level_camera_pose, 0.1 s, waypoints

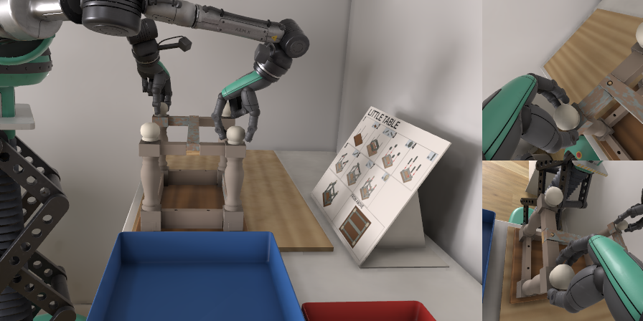R -1 213 948, 2 100 -1, -91 2 42, 41, tips 16 19 124, 24 74 126, 7 77 126, -9 41 57, -22 41 52. L -205 213 1228, 0 100 -1, -12 -1 -99, 43, tips 16 -17 125, 25 -75 126, 6 -74 125, -9 -40 57, -22 -40 52. Base. Camera 459, 1 27 96, 100 -4 0
R500553487502600499409502542041t500500500i500500500m500500500r500500500l500500500 L449553557500600499488499401043t500500500i500500500m500500500r500500500l500500500 B500500500

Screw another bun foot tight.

R500553487502600499403502523042t500499500r500500502 L449553557500600500507500400044t499499500i499499500m500499501r499499504l501500502
